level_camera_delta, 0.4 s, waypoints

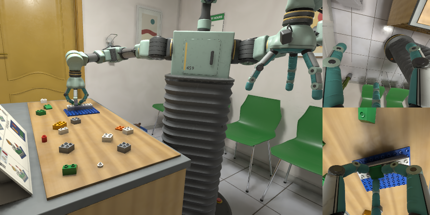R -453 251 1017, -2 100 3, 99 2 -17, 32, tips 0 -26 133, 20 10 133, -21 11 133. L 319 49 486, 0 100 0, -98 0 22, 142, tips 0 82 147, 71 -41 147, -71 -41 147. Base. Camera 298, 1 23 97, 100 -6 0

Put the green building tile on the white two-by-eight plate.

R500501500500500500501t500499500i501501500m499500500 L500500500 B500500500
